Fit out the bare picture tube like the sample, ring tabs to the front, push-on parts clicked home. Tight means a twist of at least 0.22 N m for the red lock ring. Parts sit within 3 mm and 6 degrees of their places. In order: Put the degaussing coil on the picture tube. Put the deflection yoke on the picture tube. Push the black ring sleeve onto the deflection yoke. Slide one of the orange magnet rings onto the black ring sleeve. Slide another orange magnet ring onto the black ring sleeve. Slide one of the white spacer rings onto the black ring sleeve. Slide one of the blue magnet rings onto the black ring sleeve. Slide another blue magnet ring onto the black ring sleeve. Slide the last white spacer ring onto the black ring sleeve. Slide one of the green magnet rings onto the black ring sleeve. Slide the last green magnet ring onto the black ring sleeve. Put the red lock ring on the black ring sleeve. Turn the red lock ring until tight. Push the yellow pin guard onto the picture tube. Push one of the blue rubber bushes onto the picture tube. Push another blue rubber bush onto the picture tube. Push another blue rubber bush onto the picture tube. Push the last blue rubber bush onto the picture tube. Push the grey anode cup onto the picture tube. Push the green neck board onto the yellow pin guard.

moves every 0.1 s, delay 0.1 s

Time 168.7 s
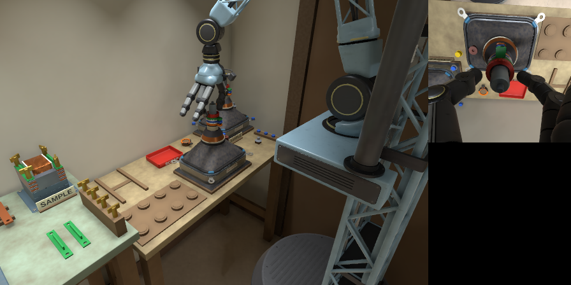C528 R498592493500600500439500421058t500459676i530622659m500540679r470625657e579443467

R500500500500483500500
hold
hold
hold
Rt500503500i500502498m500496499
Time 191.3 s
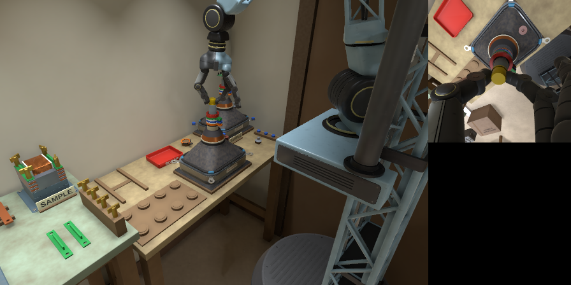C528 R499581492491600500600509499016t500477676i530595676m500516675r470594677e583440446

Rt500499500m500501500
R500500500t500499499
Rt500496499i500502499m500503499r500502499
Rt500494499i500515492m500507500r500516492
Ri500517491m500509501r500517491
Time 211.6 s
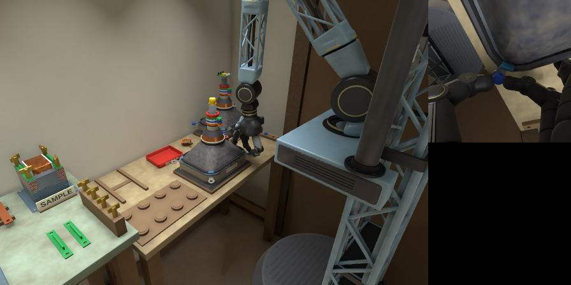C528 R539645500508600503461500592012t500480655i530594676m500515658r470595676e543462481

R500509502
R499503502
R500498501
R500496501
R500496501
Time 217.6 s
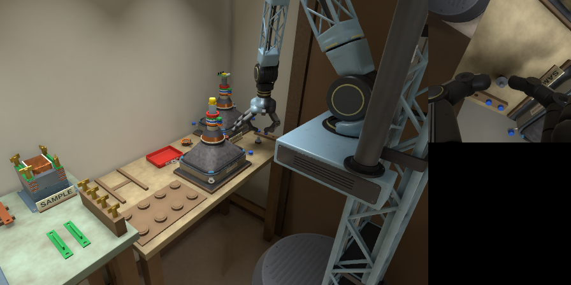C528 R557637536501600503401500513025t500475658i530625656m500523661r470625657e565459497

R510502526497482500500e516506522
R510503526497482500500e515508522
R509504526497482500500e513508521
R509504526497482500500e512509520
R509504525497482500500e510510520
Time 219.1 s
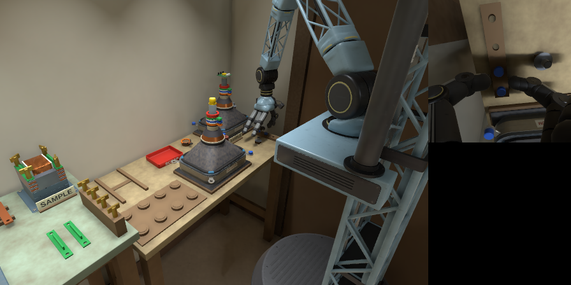C528 R569652567506600493421500438025t500475658i530625656m500523661r470625657e577477527

R500514500
R500508500
R500502500
hold
hold
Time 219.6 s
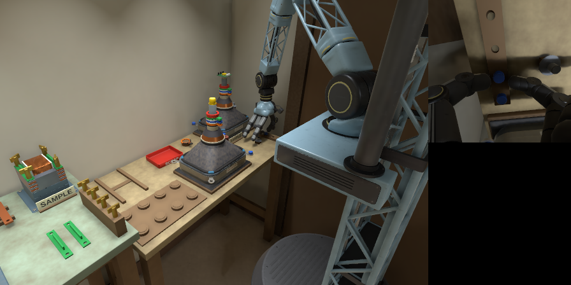C528 R569655567505600493421500439025t500475658i530625656m500523661r470625657e576479529

Rt500502500m500498500
Rt500505500m500494500
hold
Rt500504500m500494500
Rt500503500m500494500
Rt500503500m500494500
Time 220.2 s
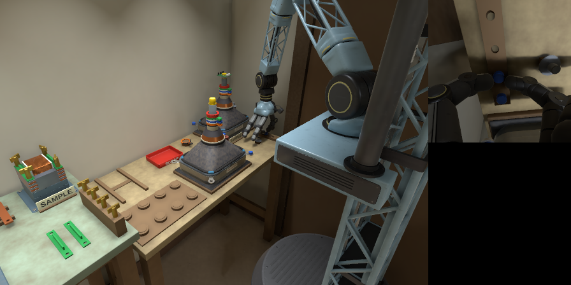C528 R569655567505600493421500439014t500479658i530625656m500517661r470625657e576479529

Rt500504500m500494500
Rt500500499i500499501m500498499
Rt500502497i500497503m500494496r500497502
Rt500505496i500493506m500490494r500493506
Rt500507496i500493506m500488493r500493506
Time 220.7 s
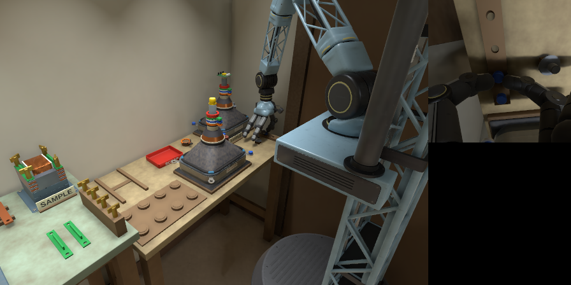C528 R569655567505600493421500439011t500479658i530624658m500514661r470623658e576479529

R500498500i500492506r500492506
R500495500t500509496i500492506r500492506
R500489499i500492506r500492506
R499483497i500492505m500488493r500492505
R496478487500499500500i500492505r500492505
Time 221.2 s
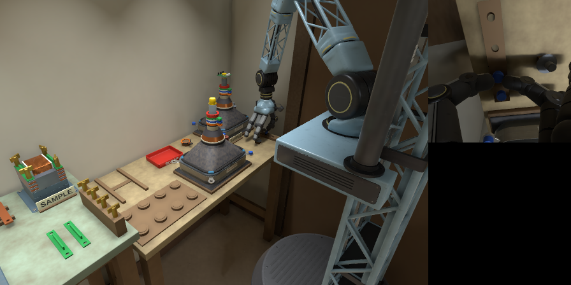C528 R569652567505600493421500439011t500480659i530612667m500514660r470611667e576477528

R493475475i500492505r500492505
R490474464500498500500i500492505r500492505
R488475456499497500500i500492504r500492504e494473464
R487475452499497500500
R486476452499497500500r500496502
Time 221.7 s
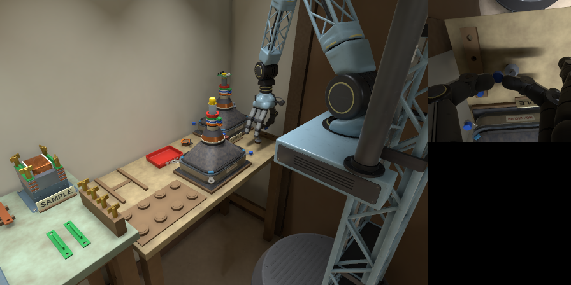C528 R564639550505600494423500436011t500480659i530599674m500514660r470599674e576465513

R486477452i500496501r500496502
R485478452499498500500
R483478452500498500500
R482479452499498500500
R481481452
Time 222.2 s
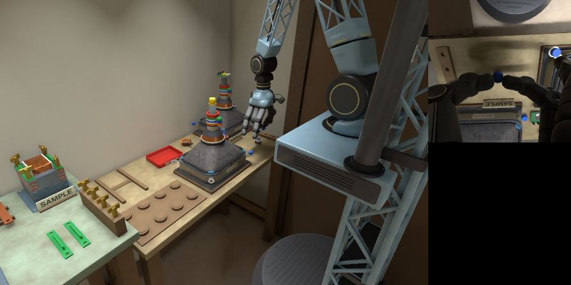C528 R554625521505600494426500432011t500480659i530594676m500514660r470595677e575450486

R479484452
R477486452
R475488452500501500500
R473491453499503500500
R470494454499504500500
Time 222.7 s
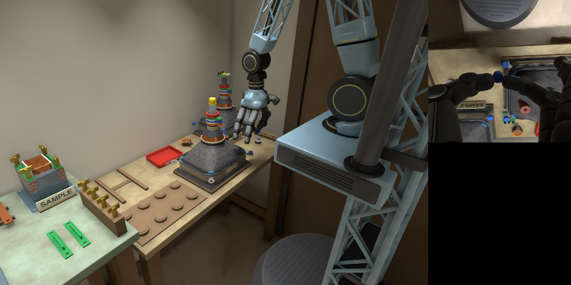C528 R542618497506600495426501433011t500480659i530594676m500514660r470594677e576445471

R468499455499505500500e486500481
R466503456499507500500
R463507458499509500500
R462510461499510501500
R461513463499511501500
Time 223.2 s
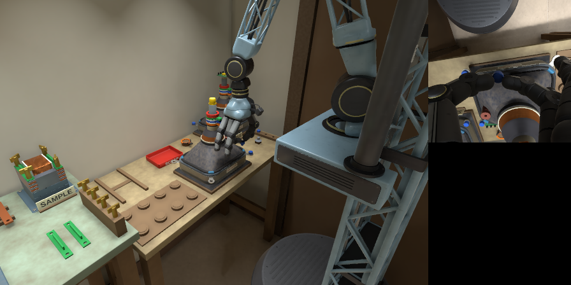C528 R524619474506600494418501443011t500480659i530594676m500514660r470594677e567445460

R459516465499512501500
R458518467499512501500
R459519470499512501500
R464521475500511501500
R471523481500509501500
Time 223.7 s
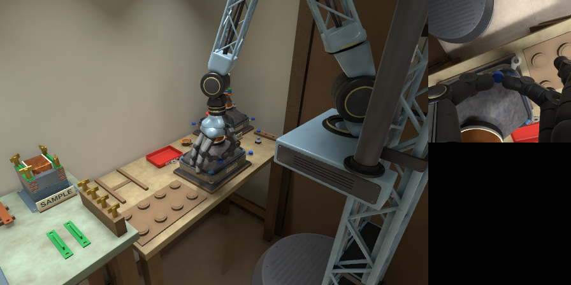C528 R502628456504600492407501463011t500480659i530594676m500514660r470594677e548453455

R483523489499506501500
R494520496
R498512500t500509494m500488494
hold
hold
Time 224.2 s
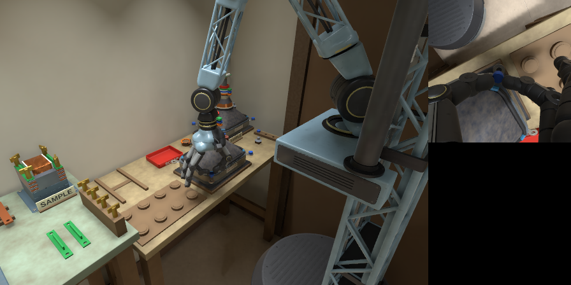C528 R495638452503600492405500469011t500480659i530594676m500514661r470594677e534461454

hold
R500505500t500510494i500501500m500485492r500501499
R500510500t500514491i500502499m500478486r500502499
R500511500t500515491i500501500m500476485r500501499
R500510500t500516490m500475484
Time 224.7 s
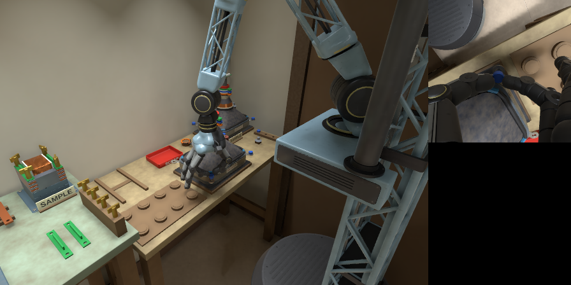C528 R495641452503600491405500469011t500480658i530596675m500514661r470596676e532463455

R500508500i500499501
R500508500
R501511500
R500511500
R500515501
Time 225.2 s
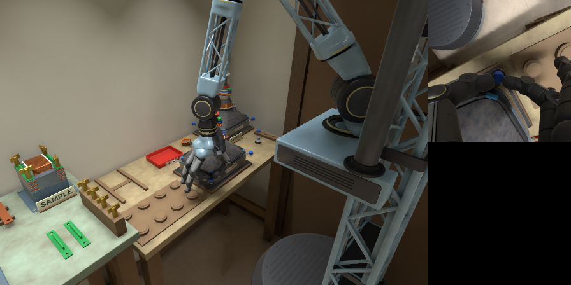C528 R495644451502600491405499469011t500480657i530595676m500514660r470595676e529465456

R500518501
R501517501t500516493r500499501
R501515501
R501509501
R501503501
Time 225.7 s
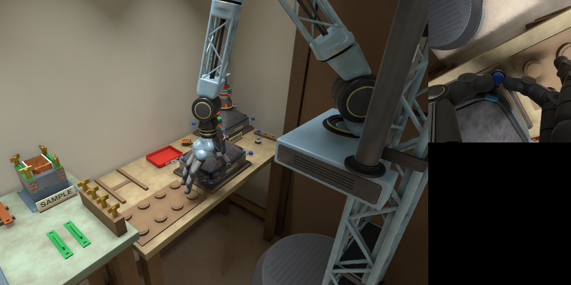C528 R495645451502600492405499469012t500479656i530595676m500515657r470595676e528466456

R501498501
R501495501
R501496501
R501497501t500516490m500475484
hold
hold
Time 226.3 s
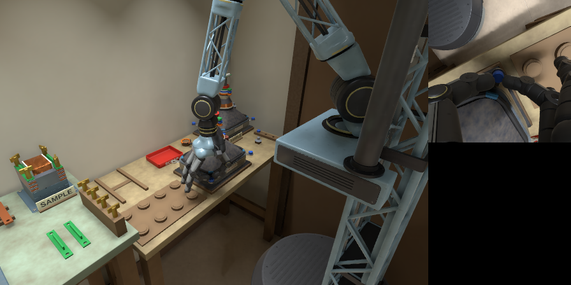C528 R495644452502600491405500469010t500480659i530595676m500514661r470594677e529465456

R501499501t500508495m500486492
Rt500499500m500499500
Rm500501500
hold
R500500500t500498500m500501500
R500499500t500498500m500501500
R500493500t500495500i500502499m500505500r500502499e505495492
R500487500t500493499i500515492m500509499r500516492e510491491
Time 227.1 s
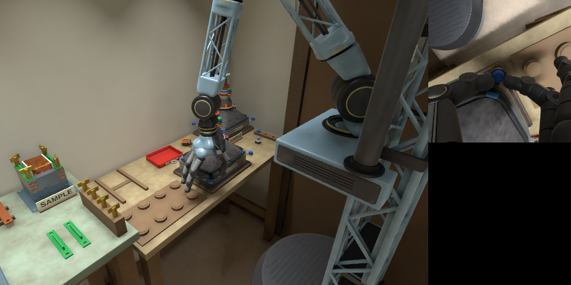C528 R495643452502600491405500469013t500479659i530595676m500515662r470594677e530465456

R500490500t500495499i500520489r500520489e508494495
Rt500498499i500523486m500504499r500518489e503498499
R500500500i500515489r500512491
Rt500501500i500509493r500511491
Rt500501500i500505496r500509492
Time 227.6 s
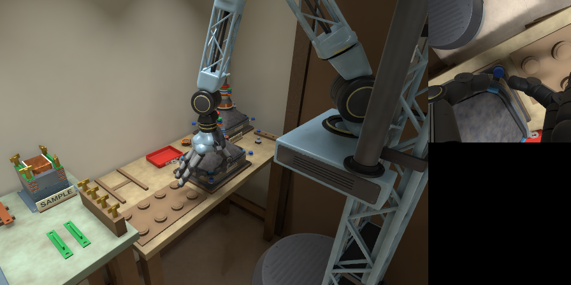C528 R495640452502600491405500469026t500474658i530619662m500523660r470615665e533462454

hold
R501501500i500504496
R502501500500500499500r500502499
R503502501i500502498e497501490
R503502501500500498500e496501485
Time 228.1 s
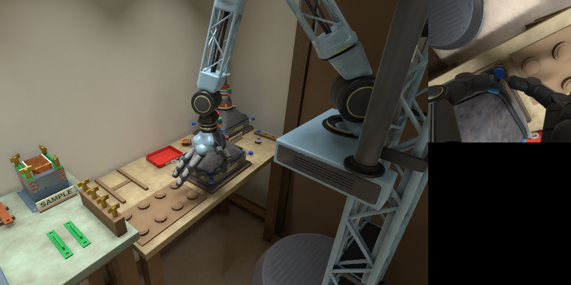C528 R496640452503600491405500469025t500475658i530624658m500523660r470625656e532462452

R504502500e496502485
R503501500501500499500e497501484
R503501500501500499500e497501482
R502500500500500499500e497502481
R500500501e497502480
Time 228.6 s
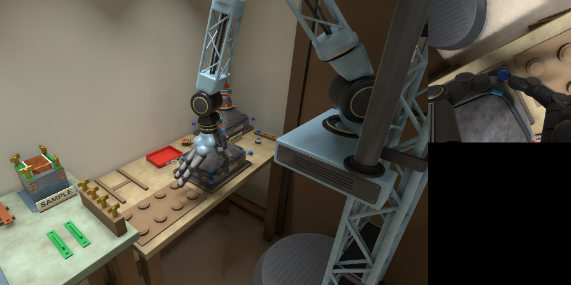C528 R497641452505600492405503469025t500475658i530625657m500523660r470625657e530463446

Re497502480
R498499500500500501500e498502481
R497499500e499501482
R497498500500500501500e500501483
R497498500500500502500e500501486
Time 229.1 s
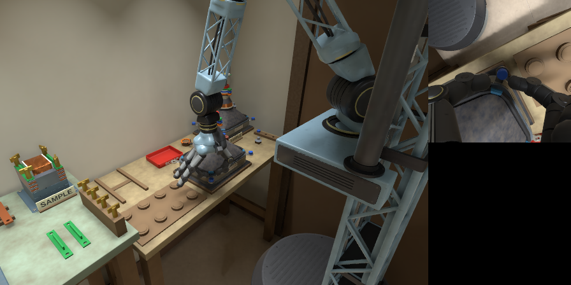C528 R496641452505599491405502469025t500475658i530625657m500523660r470625657e529464434

R497499500e500501489
R498499500500500501500e500501492
R498499500e501500495
Re500500497
hold
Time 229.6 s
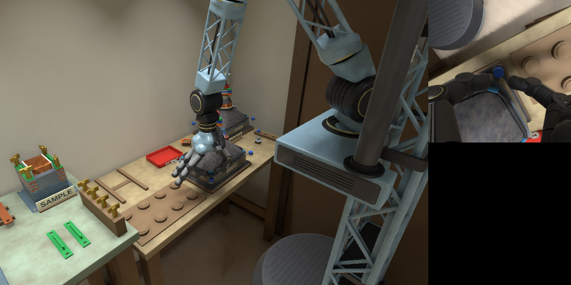C528 R495640452503600491405500469025t500475658i530625657m500523660r470625657e529464430

hold
R506496504500498500500
R512492508500496500500
R520486514500493500500
R527482518500490500500
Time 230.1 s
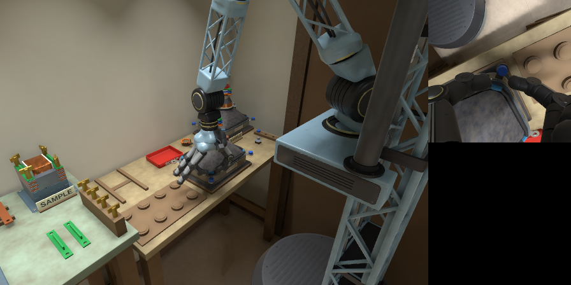C528 R497638453503600491406500467025t500475658i530625657m500523660r470625657e531463432

R534478524500488500500
R539477529500486500500e533479516
R540478532500486500500e532481516
R539481535500487500500
R536484539501487500500
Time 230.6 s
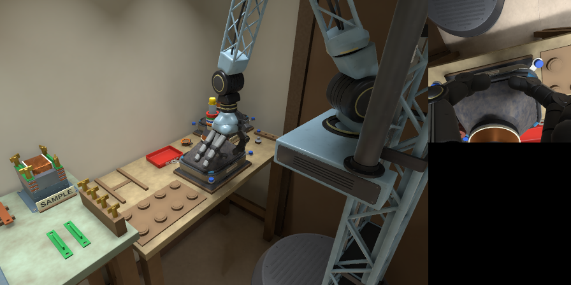C528 R516627467503600492416499446025t500475658i530625657m500523660r470625657e547452441

R534488542501488500500
R533491544501489500500
R530494546501490500500e511497520
R526498546501492501500e503501519
R522502545501493501500e499504522
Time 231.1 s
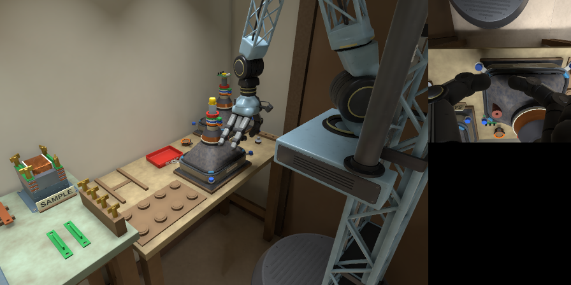C528 R535620489503600493430497429025t500475658i530625657m500523660r470625657e560447453

R520505544501494501500e497506526
R518506543501495501500
R516507542501496501500
R515509542501497501500
R514511543501497501500
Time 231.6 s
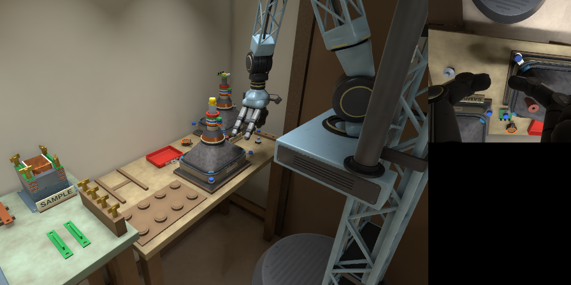C528 R547623515501600494439496421025t500475658i530625657m500523660r470625657e560451472

R513512545500497502500e495514537
R513514548500498502500e496516539
R512516550501498502500
R512517551501498502500
R511517552501498502500
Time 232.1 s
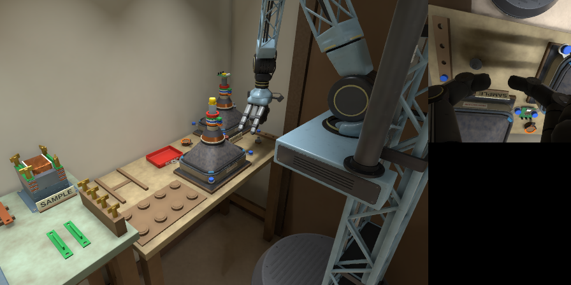C528 R553630538498600494443494418025t500475658i530625657m500523660r470625657e559458490

R510517552501498501500
R509518550500498501500e499524537
R509518548500498501500e500525536
R508517540501499501500e505521532
R506516530e511516526
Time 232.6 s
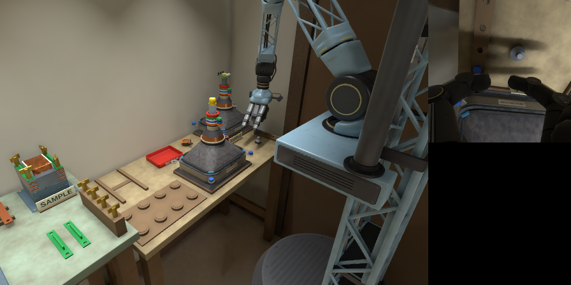C528 R559640565496600493446492416025t500475658i530625657m500523660r470625657e560471512

R503516518e513512522
R501516509e513510518
R500516503e513509516
R500517500e509510514
R500517500
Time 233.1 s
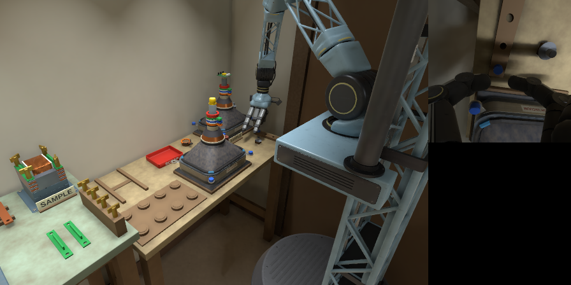C528 R561649574496600494447493416025t500475658i530625657m500523660r470625657e566478524

R500515500
R500510500e505506508
R500504500500499500500
R500500500
hold
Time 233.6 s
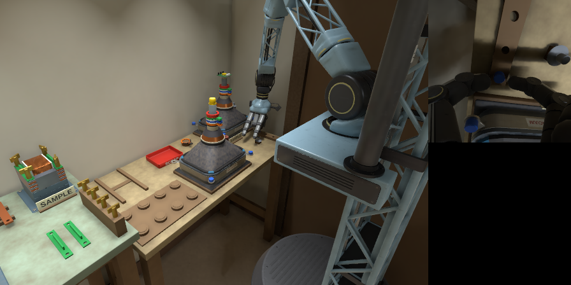C528 R561655575496600494447493416025t500475658i530625657m500523660r470625657e568482528

Rt500501500m500499500
Rt500504500m500495500
Rt500505500
Rm500495500
Rt500504500m500495500
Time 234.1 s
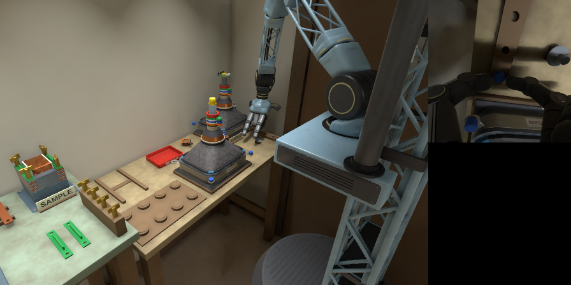C528 R561655575496600494447493415018t500478658i530625657m500519660r470625657e568482528

Rt500503500m500495500
Rt500503500m500495500
Rt500504500m500495500
Rt500501499i500499501m500497498
Rt500503497i500494505m500492495r500497503
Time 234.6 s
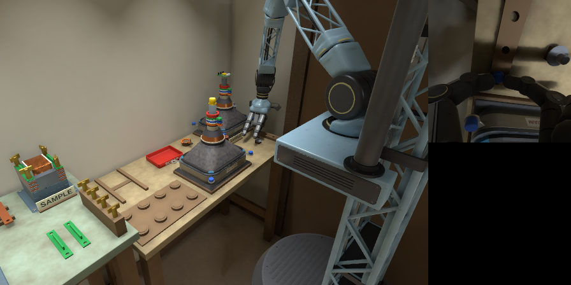C528 R561655575496600494447493415011t500481659i530625657m500515662r470625657e568482528

Rt500506495i500493506m500488492r500492506
R500499500i500493506r500491508
R500497500t500508496i500492506m500487494r500492506
R500491500i500492506r500492506
R499485499i500492506r500492506
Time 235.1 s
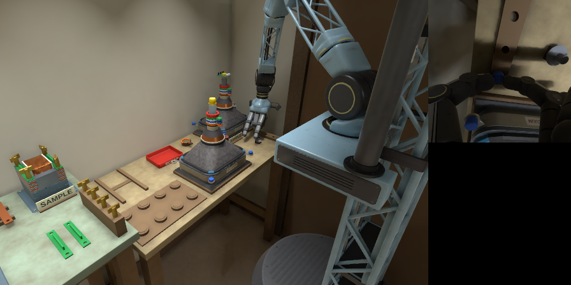C528 R561654575496600494447493415011t500480658i530615665m500514660r470615665e568482528

R493480493i500492505m500488493r500492505
R484478485500501500500i500492505r500492505
R473478477i500492505r500495503
R465479472500501500500i500492504r500494503e481483469
R460480471e477485467
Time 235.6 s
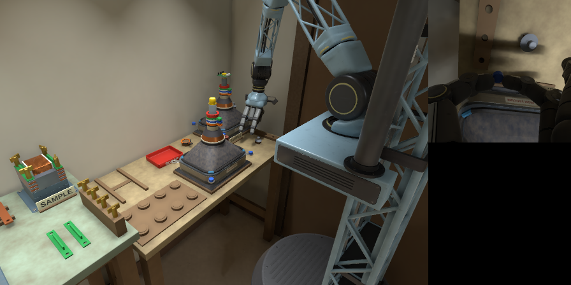C528 R552643567496600495446493416011t500480659i530604672m500514661r470604672e565473518

R457481473499501500500
R455481476i500496502r500496502
R453482477
R452483478500500500500i500496502r500496502
R452485479e479496473
